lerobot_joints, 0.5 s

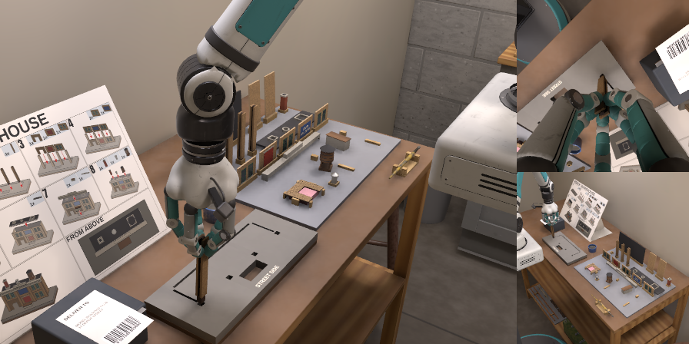R joints -44 38 106 0 34 46, 438 363 144, 2 2 -100, 100 -3 2, 7, tips 0 -14 148, 13 -4 146, 6 8 146, -6 8 146, -11 -3 145. Torso joints 865. Base. Camera -16 952 690, 45 -74 -49, -84 -54 4
{"j1.pos": -43.8, "j2.pos": 38.4, "j3.pos": 106.4, "j4.pos": -0.2, "j5.pos": 33.7, "j6.pos": 45.5, "grip.pos": 4, "thumb_x.pos": 0.0, "thumb_y.pos": -13.6, "thumb_z.pos": 147.5, "index_x.pos": 12.7, "index_y.pos": -3.9, "index_z.pos": 146.3, "middle_x.pos": 5.9, "middle_y.pos": 8.1, "middle_z.pos": 146.1, "ring_x.pos": -6.4, "ring_y.pos": 8.5, "ring_z.pos": 146.4, "little_x.pos": -10.8, "little_y.pos": -3.1, "little_z.pos": 145.4, "t1.pos": 864.7, "forward.pos": 0.0, "left.pos": 0.0, "turn_left.pos": 0.0}

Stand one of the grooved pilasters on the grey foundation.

{"j1.pos": -43.9, "j2.pos": 39.0, "j3.pos": 106.3, "j4.pos": -0.2, "j5.pos": 33.1, "j6.pos": 45.6, "grip.pos": 2, "thumb_x.pos": 0.0, "thumb_y.pos": 9.4, "thumb_z.pos": 132.5, "index_x.pos": -13.2, "index_y.pos": -1.9, "index_z.pos": 128.3, "middle_x.pos": -5.1, "middle_y.pos": -7.9, "middle_z.pos": 133.9, "ring_x.pos": 6.6, "ring_y.pos": -7.5, "ring_z.pos": 133.4, "little_x.pos": 11.2, "little_y.pos": -5.1, "little_z.pos": 131.4, "t1.pos": 864.7, "forward.pos": -0.1, "left.pos": 0.0, "turn_left.pos": 0.0}
